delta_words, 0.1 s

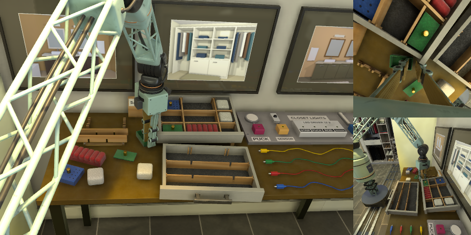R -47 839 1003, 0 100 0, 50 0 -87, 25. Camera 1633, 4 58 81, 100 -7 0

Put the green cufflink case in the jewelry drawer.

R right 0 tipaway 0 close 25
